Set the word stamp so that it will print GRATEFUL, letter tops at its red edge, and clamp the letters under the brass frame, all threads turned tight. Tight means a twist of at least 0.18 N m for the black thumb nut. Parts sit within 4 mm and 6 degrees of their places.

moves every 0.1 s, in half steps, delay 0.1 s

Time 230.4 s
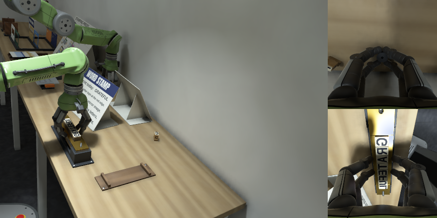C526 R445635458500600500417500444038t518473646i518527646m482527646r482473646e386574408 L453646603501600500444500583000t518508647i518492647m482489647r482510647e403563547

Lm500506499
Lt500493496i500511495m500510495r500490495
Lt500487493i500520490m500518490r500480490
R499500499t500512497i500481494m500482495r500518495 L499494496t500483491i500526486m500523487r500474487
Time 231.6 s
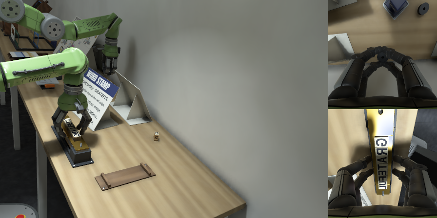C526 R445635458500600500417500444048t518468647i518532646m482532646r482468647e386574408 L453621587501600501454499589000t519504646i518493647m482498644r482504645e397566535

R504476490500498500500t500498500i500502500m500502500r500498500 L502410421499518501500t499489494
R512456476500496500500 L503412419497518503500i500519491
R529452447500494500500 L504414418497518503500
R543462422500490500500 L503420414499518501500r500487494
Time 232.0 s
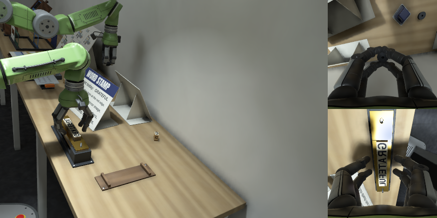C526 R447630455500600500418500443053t518465647i518534646m482534646r482466647e386573408 L454603571501600501465499594000t519504646i518493647m482498644r482504645e394562526

R554470407500488500500 L503440402499522501500
R555474403500486500500e507492498 L503462391497524503500e478460451
R555476403499486499500 L504482384497526503500
R556476404499486499500t500503500i500498500m500498500r500503500 L504492384499526501500
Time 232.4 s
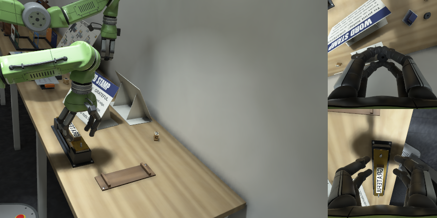C526 R458624437500600501423500436053t518465647i518534646m482534646r482466646e387570407 L455592551500600501480499598000t519504646i518493647m482498644r482504645e391555517

R555478406497486500500t500508500i500492500m500492500r500508500 L502500383499526501500
R556474404497486500500t500503500i500499500m500499500r500502500 L502500383497526500500
R555476406499488499500t500505499i500493499m500493499r500507499 L502500383497526500500
R556476404499488499500t500502500i500498500m500498500r500502500 L502500383499526501500
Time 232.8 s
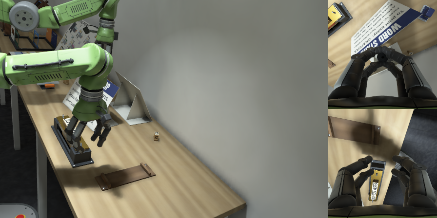C526 R469619418499600500430500429044t518470647i518531646m482531646r482470647e393567406 L456592528500600501498499600000t519504646i518493647m482498644r482504645e386555508

R556478404499486499500t500505500i500496500m500496500r500505500 L502498383499524501500
R552484409499486499500i500496501m500497501r500504501 L502500383497524500500
R540506430499490499500t500504500m500496500r500504500 L504506384497526500500
R525526454t500501500i500499500m500499500r500501500e524496490 L502514385497526500500
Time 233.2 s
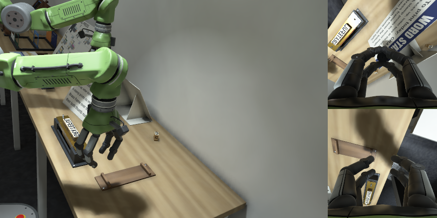C526 R480616399499600501437500423035t518475646i518526647m482527646r482475647e403563403 L457592504500600501515499599000t519504646i518493647m482498644r482504645e384555502

R511524480499498499500t500505499i500494498m500493498r500507498 L501526390499524499500
Rt500501500i500498500m500498500r500501500 L500538394499524499500e511524472
R497500503t500503499i500495499m500496499r500505499 L501544395497524500500e512522473
Rt500499501i500501501m500501501r500498501e499504501 L501546395497524500500e518522470
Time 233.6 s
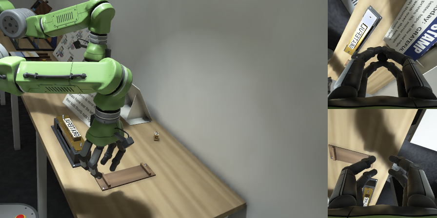C526 R483620395500600500438500422028t518478646i518522646m482522646r482479646e406563402 L457599481500600501532499595000t519504646i518493647m482498644r482504645e385559497

L503546397499522499500
L504548395499524499500
L504548395499524499500m500511495
L503546397497522500500
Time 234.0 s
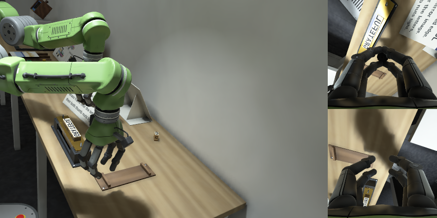C526 R483620395500600500438500422029t518477647i518523647m482523646r482477647e406563402 L458608460500600501548499588000t519504646i518493647m482498644r482504645e389564490

L501550401497522500500
L500554411497520497500
L500560436497514497500
L499560463497508497500
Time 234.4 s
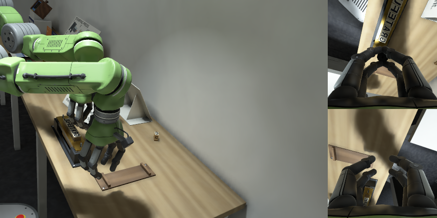C526 R483620395500600500438500422030t518477647i518523647m482523646r482477647e406563402 L459619440500600501560499580000t519504646i518493647m482498644r482504646e394567481

L500544486
L499524499
L500508503
hold
